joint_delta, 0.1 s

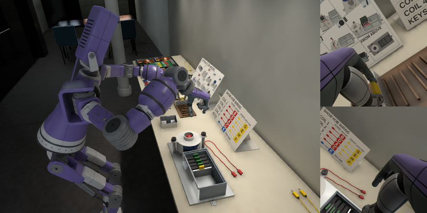R joints 115 68 -60 101 79 -83 23, 542 -322 366, 0 0 -100, 99 15 0, 27, tips 15 18 125, 15 76 126, 6 44 74, -10 40 66. L joints 92 49 -73 62 67 -43 16, 664 360 74, 0 0 -100, -100 2 0, 12, tips 15 -27 124, 15 -63 125, 7 -44 72, -10 -40 64. Torso joints 403. Base. Camera 248 -1122 883, 14 86 -49, 98 -20 -6

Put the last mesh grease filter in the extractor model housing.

R496496498517492501522499t500500500i500500500m500500500r500500500 L508507503513499487504488t501487497i502510497m500500497r500500497
